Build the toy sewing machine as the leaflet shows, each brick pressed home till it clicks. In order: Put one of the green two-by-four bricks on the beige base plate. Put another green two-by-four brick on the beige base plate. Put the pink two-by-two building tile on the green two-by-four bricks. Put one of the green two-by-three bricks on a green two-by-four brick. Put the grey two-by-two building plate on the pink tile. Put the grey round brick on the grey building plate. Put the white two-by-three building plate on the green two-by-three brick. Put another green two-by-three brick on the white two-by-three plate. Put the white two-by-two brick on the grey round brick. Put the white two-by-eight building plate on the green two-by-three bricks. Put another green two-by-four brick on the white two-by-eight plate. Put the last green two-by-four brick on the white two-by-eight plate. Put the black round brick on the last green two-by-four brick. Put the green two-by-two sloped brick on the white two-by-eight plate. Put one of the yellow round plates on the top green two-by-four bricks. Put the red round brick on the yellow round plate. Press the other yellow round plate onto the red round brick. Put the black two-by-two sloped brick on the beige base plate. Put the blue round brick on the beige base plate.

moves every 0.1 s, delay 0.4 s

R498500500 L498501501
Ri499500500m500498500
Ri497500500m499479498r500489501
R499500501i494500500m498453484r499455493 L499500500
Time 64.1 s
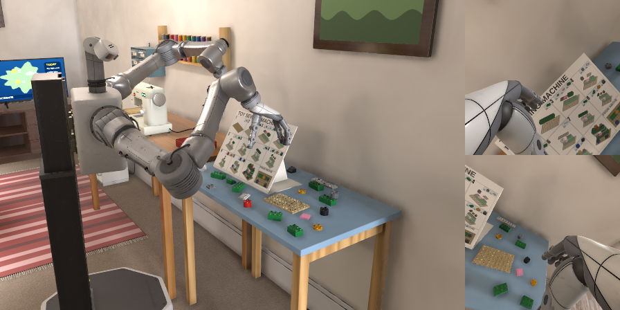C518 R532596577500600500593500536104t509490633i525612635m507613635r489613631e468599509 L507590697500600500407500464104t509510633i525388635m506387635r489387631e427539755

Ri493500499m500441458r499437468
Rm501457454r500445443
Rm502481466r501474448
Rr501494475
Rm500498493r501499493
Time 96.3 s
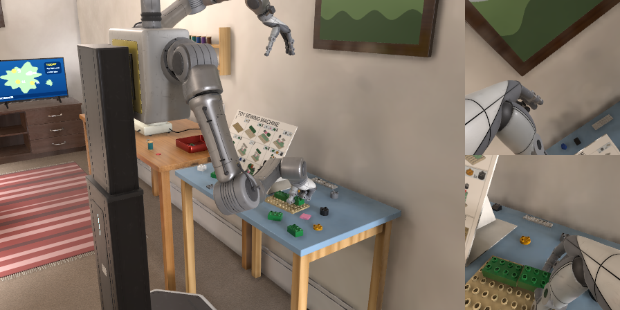C518 R564666617479593531581499559014t516530622i518571623m507548568r489546560e506615512 L552533683500600500417500444104t509510633i525388635m506387635r489387631e460481721

R499505500t502523492
R499506500t502523492
R499508500t502523492
R499510500t502523492
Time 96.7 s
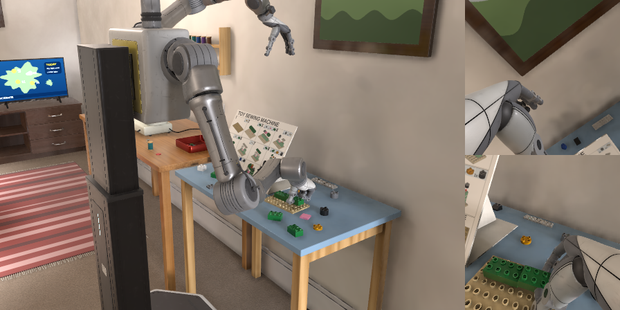C518 R564667617479593531581499559014t516530622i518571623m507548568r489546560e506616513 L552533683500600500417500444104t509510633i525388635m506387635r489387631e460481721

R499511500t502523493i504479491
R499512500t502523493
Rt502523493i504479490
Rt502523493
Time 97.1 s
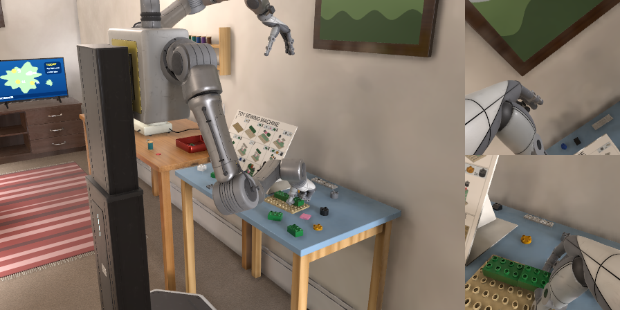C518 R564667617479593531581499559014t516530621i518571623m507548568r489546560e506616513 L551533683500600500417500444104t509510633i525388635m506387635r489387631e460481721

Rt502523494
Rt502523494i503479491
Rt502523494
R499512499t502524494
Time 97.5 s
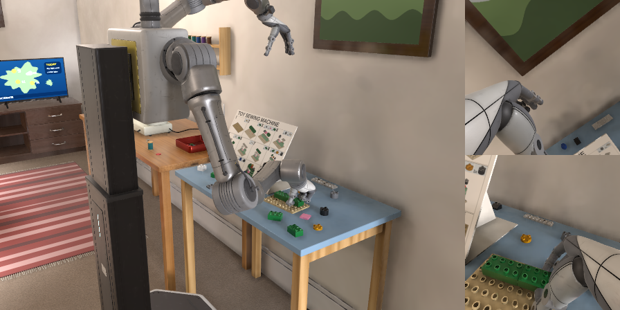C518 R564668617479593531581499558014t516529621i519571622m507548568r489546560e506616514 L551533683500600500417500444104t509510633i525388635m506387635r489387631e461482721

R498513499t502524494
Rt502524494
Rt502524494
Rt502524494
Rt502524494
R499512499t502524494
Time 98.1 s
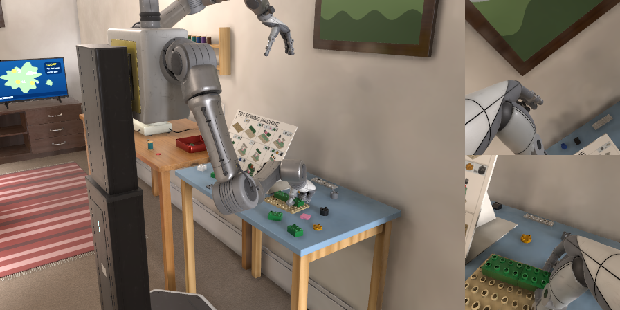C518 R564668617479593531581499559015t516529620i518570622m507548568r489546560e506616514 L551533683500600500417500444104t509510633i525388635m506387635r489387631e461482721

R498507499t502524494
R498502499t502524494
Rt502524494
R498502500t502524493
Rt502524493
Rt502523492
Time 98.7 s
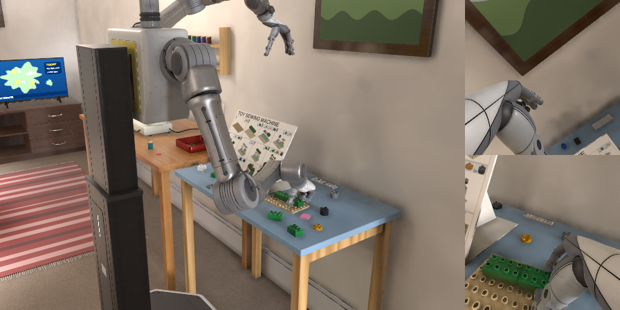C518 R564668617479593531581499559014t516529621i518571622m507548568r489546560e506616514 L552533683500600500417500444104t509510633i525388635m506387635r489387631e461482721

Rt502523492
R499504500t502523492
R499505500t502523492
R499507500t502523492
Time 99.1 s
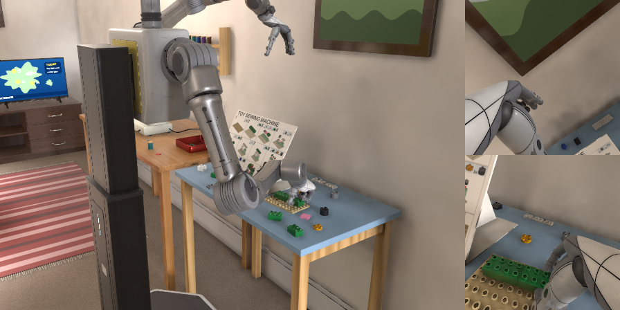C518 R564668617479593531581499559014t516529622i518571623m507548568r489546560e506616513 L552533683500600500417500444104t509510633i525388635m506387635r489387631e460482721

R499509500t502523492
R499512500t502523493
R499513499t502523493
R499513499t502524494
Rt502524494
Rt502524494
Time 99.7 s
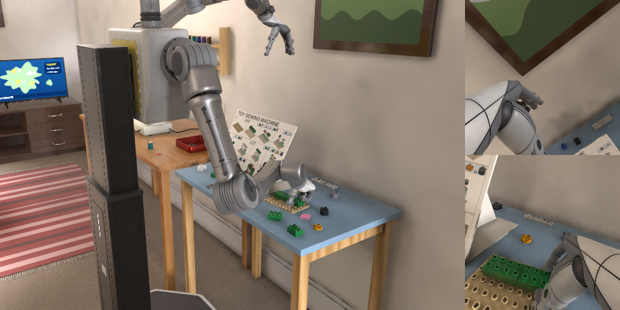C518 R564668617479593531581499559014t516529621i518571622m507548568r489546560e506616514 L551533683500600500417500444104t509510633i525388635m506387635r489387631e460482721

Rt502524494
R498512499t502524494
R498507499t502524494
R498502499t502524494
R498501499t502524493
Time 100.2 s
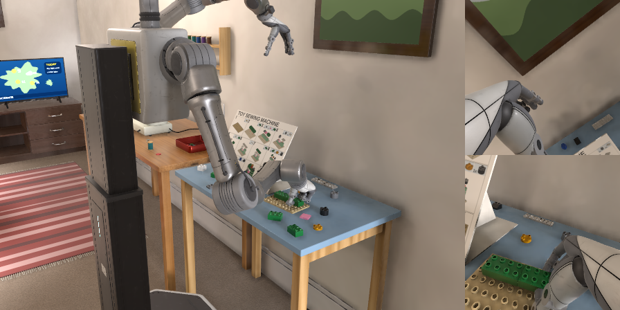C518 R564668617479593531581499558015t516528620i518570622m507548568r489546560e506616514 L551533683500600500417500444104t509510633i525388635m506387635r489387631e461482721

Rt502524493
Rt502524492
Rt502523492
Rt501518495i503483493
R499502500t500506499i501494498
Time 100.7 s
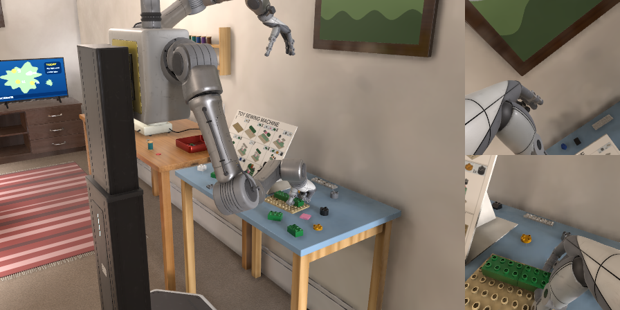C518 R564668617478593531581500559014t516529622i518570622m507548568r489546560e506616514 L552533683500600500417500444104t509510633i525388635m506387635r489387631e461482721

R499501500t500499500i500500501
R499500500i500501500
R500499500t500499500
R500495500i500501499
R499489500t500498500i500502500
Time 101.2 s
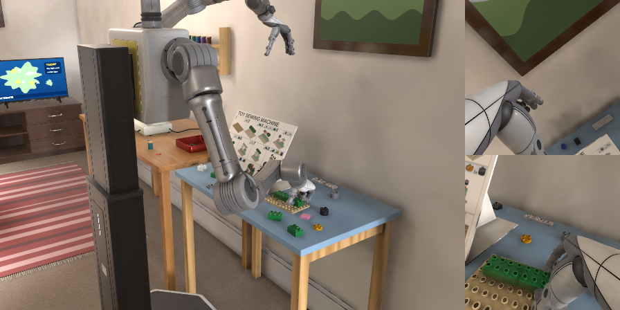C518 R564668617479593531581499559015t516529622i518571623m507548568r489546560e506616513 L552533683500600500417500444104t509510633i525388635m506387635r489387631e460481721

R499486500t499496500i499504500
R499487500m500500501r500500501
R499492500t500498500m500499506r500498505
Rr500499507
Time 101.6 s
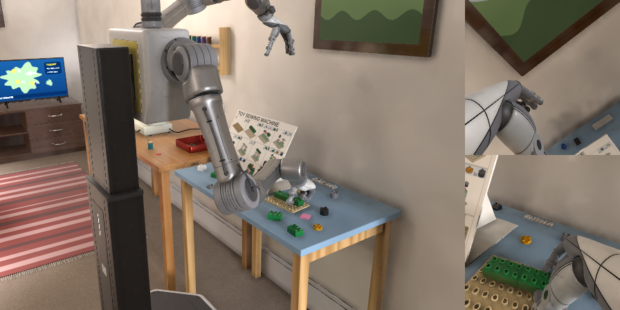C518 R564666617478593531581499559018t516527622i518573623m507548568r489546560e506616513 L552533683500600500417500444104t509510633i525388635m506387635r489387631e460482721

Ri500501500m500500506r500499507
Rm500500506r500499506
R499501501t500502500i500499500m500500506r500499505
R498501502t501505500i501496500
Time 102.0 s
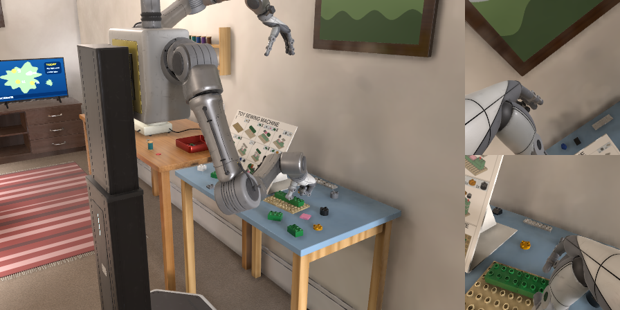C518 R564662617479593531581499559023t515523622i517577623m507547571r489545563e507615512 L552533683500600500417500444104t509510633i525388635m506387635r489387631e460481721

R497501503
Rt501505500i501496500m500500501
R499501501t501504500i500496500
Rt501504500i500496500
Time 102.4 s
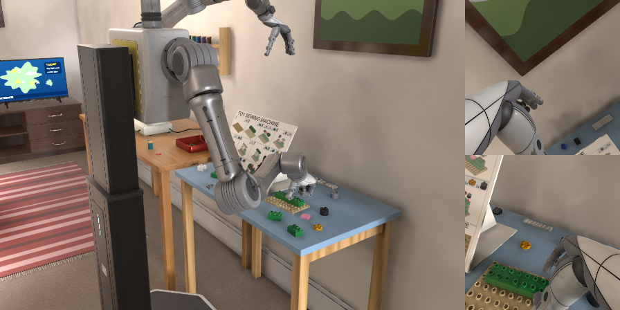C518 R564662618479593531581499559022t515524622i517577623m507547579r489544570e507615512 L552533683500600500417500444104t509510633i525388635m506387635r489387631e460481721

Rt501504500i500496500
Rt500504500i500496500
Rt500504500i500496500
Rt501504500i501496500
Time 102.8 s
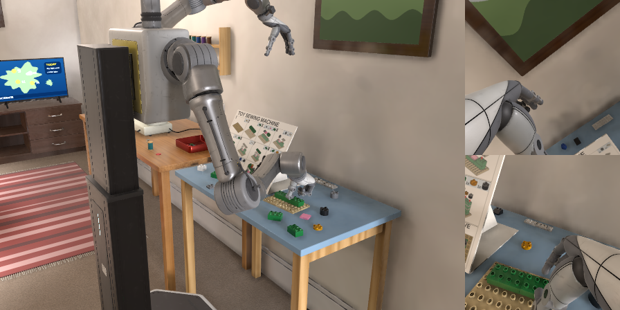C518 R564662618479593531581499559013t516530622i518572623m507547580r489544571e506615513 L552533683500600500417500444104t509510633i525388635m506387635r489387631e460481721

R499501500t501504500i501496500
R499503500t501504500i501496500
R499505500t501504500i500496500
R499508500t501504500i500496500
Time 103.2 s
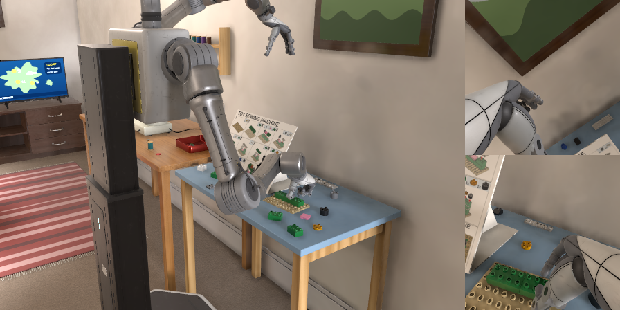C518 R564662618479593531581499559006t517535622i518567623m507547580r489544571e506615513 L552533683500600500417500444104t509510633i525388635m506387635r489387631e460481721

R499509500t501504500i500496500
R498510499t501504501i500496501
R498512499
R497512499t500503501
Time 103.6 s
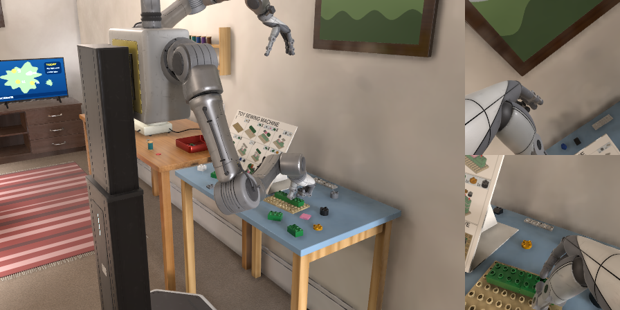C518 R564663618479593531581499559000t518540622i519563623m507547580r489544571e506615513 L552533683500600500417500444104t509510633i525388635m506387635r489387631e460481721

Ri500497502
hold
hold
R497506498t500504498i500498499
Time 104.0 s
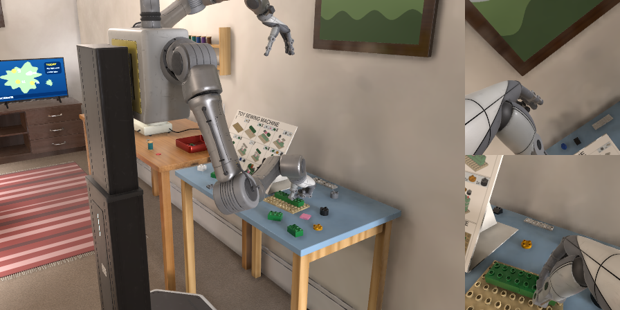C518 R564664619479593532581498558000t519545622i520559622m507547580r489544571e506616514 L551533683500600500417500444104t509510633i525388635m506387635r489387631e460481721

R496500498t501513495i502490495m500500497r500500497
R497496498t503521489i504482489
R498493499t502522489i504480488m500500496r500500497
Rt503521488i504480487m500500497r500500497
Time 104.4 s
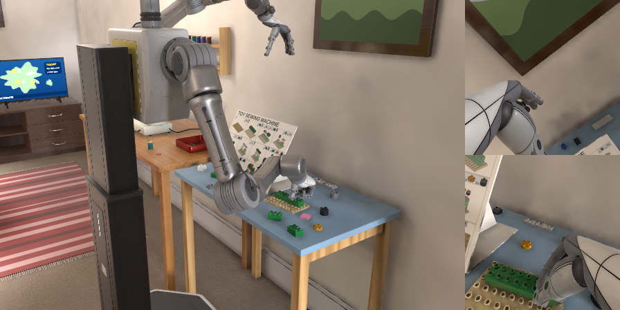C518 R564664619479593532581498558000t519545622i520557623m507547580r489544571e506616514 L552533683500600500417500444104t509510633i525388635m506387635r489387631e461482721

R499498500t502522488m500500497r500500497
Rt502522488m500500497r500500497
Rt502521489m500500497r500500497
R499501499t502521490i504481488
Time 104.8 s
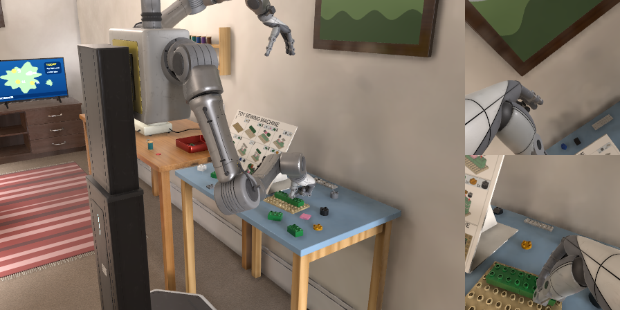C518 R564662618479593531581499559000t519547622i520557623m507547577r489544568e506616513 L552533683500600500417500444104t509510633i525388635m506387635r489387631e460482721

R500500493500499500500t502509495i502491493m500499500r500500501
R502499486498497499500t498488500i499511499m500499504r500500505
R505498479495493496500t496476501i497521501m500498505r500499506
R506498474492490494500i497523502r500500506
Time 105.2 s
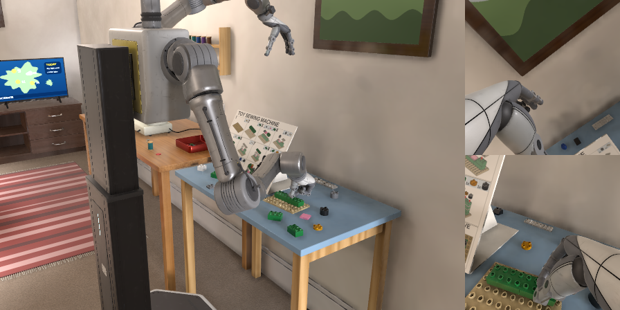C518 R564662618479593531581499559000t519547621i520557623m507547573r489544564e506615513 L552533683500600500417500444104t509510633i525388635m506387635r489387631e460481721

R507497470491488492500t497480501i498518502m500500502
R506497468491486491500m500502503
R506498469491487491500t499495500
R505499473492488492500
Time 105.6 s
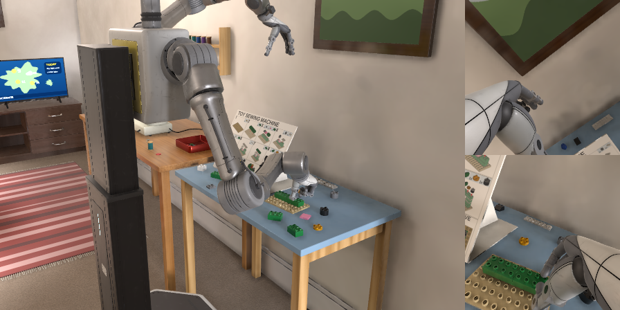C518 R565661612480595525577499564010t517533622i518571623m507546577r489543569e509613509 L552533683500600500417500444104t509510633i525388635m506387635r489387631e460481721

R504499479494491494500i500499500
R503500484496493495500
R501505490498496497500
R499508496499498499500t500501500
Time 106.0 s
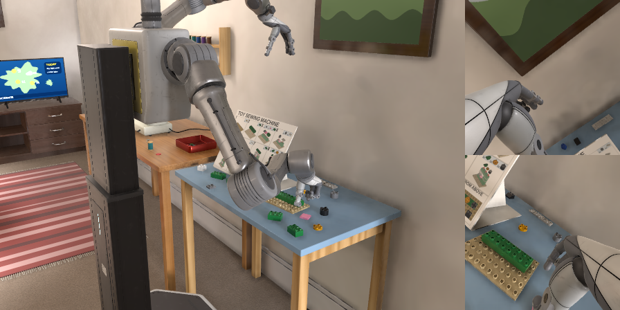C518 R569660599489599510565499576030t514519622i517583624m507547580r489544572e516603498 L552533683500600500417500444104t509510633i525388635m506387635r489387631e460481721

R499506500499499500500
R499503501
hold
hold
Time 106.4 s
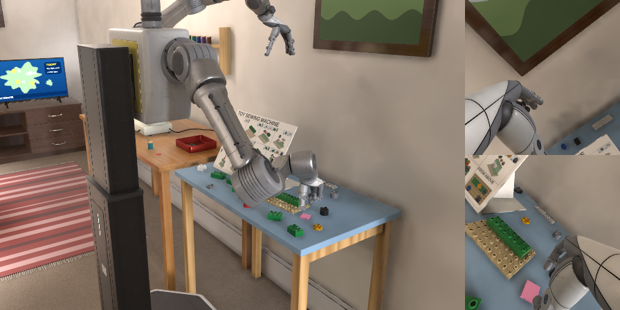C518 R570661593494600504557500582030t514519622i517582624m507547580r489544572e518598493 L552533683500600500417500444104t509510633i525388635m506387635r489387631e460482721

hold
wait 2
R498499501
hold
R499500500
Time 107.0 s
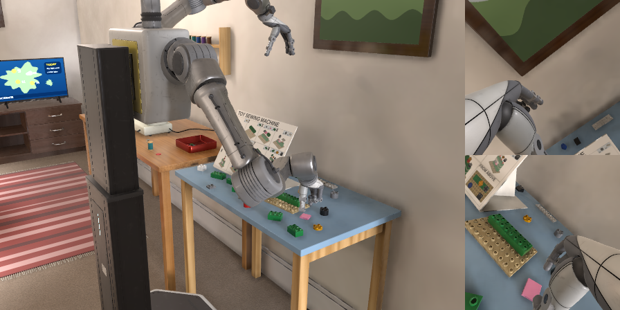C518 R570662593494600504557500582029t515520622i517582624m507547580r489544572e519598493 L552533683500600500417500444104t509510633i525388635m506387635r489387631e460482721

hold
hold
R499507500t500502500i500497500
R499514500500500499500t501504500i500496500
R499518500i500495500
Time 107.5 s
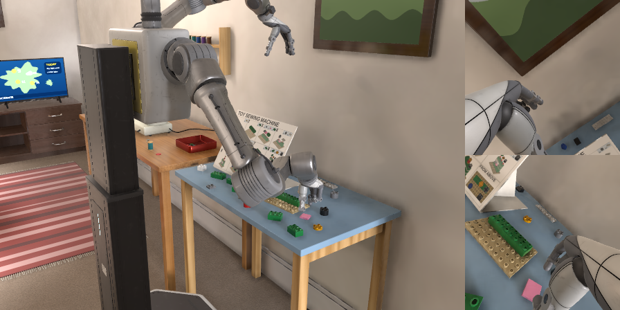C518 R570662593494600504557500582029t515520622i517582624m507547580r489544572e519598493 L552533683500600500417500444104t509510633i525388635m506387635r489387631e460482721

R499518500i500495500
R499515501t501503500i501495500
R499511500t501504500i501495500
Rt501505500i501495500
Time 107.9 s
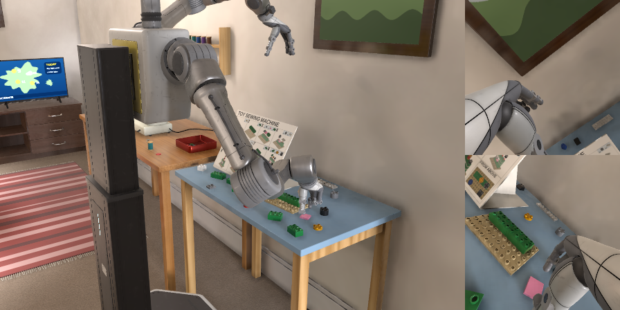C518 R570666593495600503557500582025t515522622i517579624m507547580r489544572e518599494 L552533683500600500417500444104t509510633i525388635m506387635r489387631e460482721

Rt501505500i500495500
Rt501505500i500495500
Rt500502499i500498499
Rt500504498i501496498m500500498r500500498
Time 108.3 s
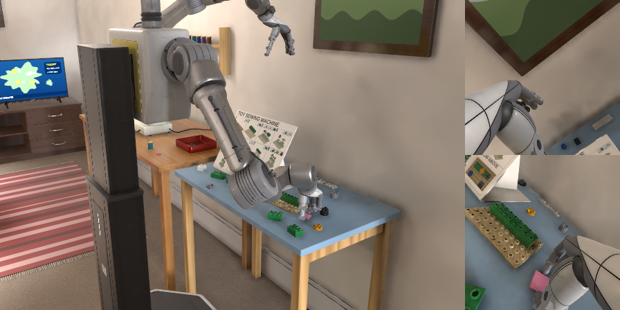C518 R570670593495600504557500582018t516526622i518573623m507547580r489544572e516602496 L552533683500600500417500444104t509510633i525388635m506387635r489387631e460482721

Rm500500496r500500497
Rt500505499i501495499r500500497
R498500500t500504500m500500497r500500497
R499497500t500504500m500500497r500500497
R499494500m500500497r500500497
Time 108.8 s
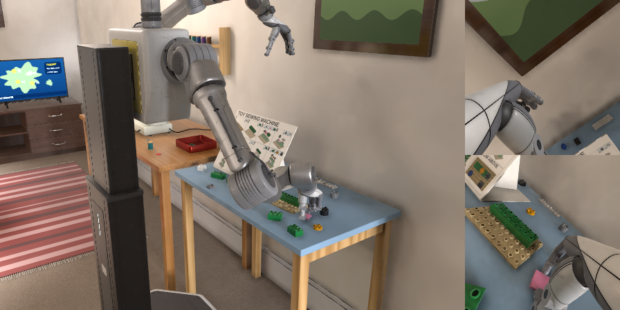C518 R570671593495600504557500582015t516529622i518571623m507547579r489544571e516602496 L552533683500600500417500444104t509510633i525388635m506387635r489387631e460482721

R499491500t500505499i500495499m500500497r500501497
R499488501500501500500t500506498i500495498
R498485504500502500500t500507499i501493498m500500497r500501498
R494485512500504500500t500508498i501492497r500501498
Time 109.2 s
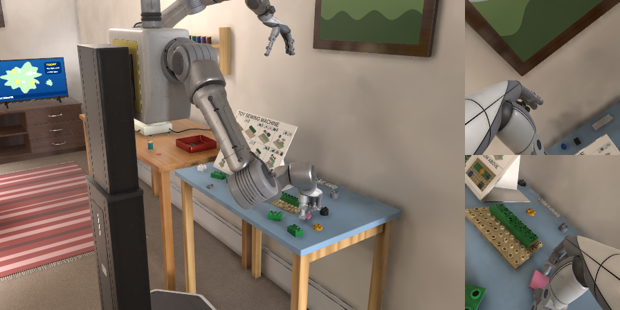C518 R570670593495600504557500582014t516529622i518570623m507548575r489544567e516601495 L552533683500600500417500444104t509510633i525388635m506387635r489387631e460482721

R490486522500506500500
R485488534500508500500t500508498m500501498r500501497
R481489542500510499500t500508498m500501498
R479492546500511499500t500508498m500501498
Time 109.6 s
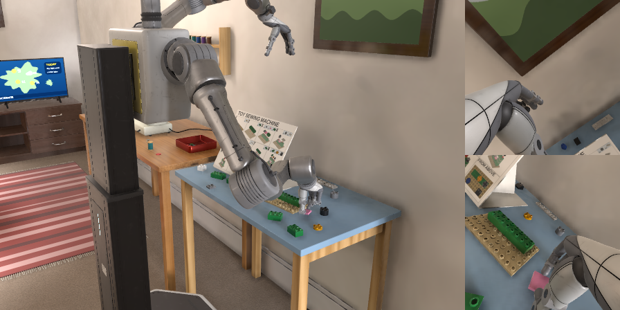C518 R570665594495600504558500581013t516529622i518570624m507548571r489545564e517601495 L552533683500600500417500444104t509510633i525388635m506387635r489387631e460482721

R480493546500511500500t500508498
R482495540500509500500t500508498e492519543
R485497533500507500500t500508498
R488500526500506499500t500508497
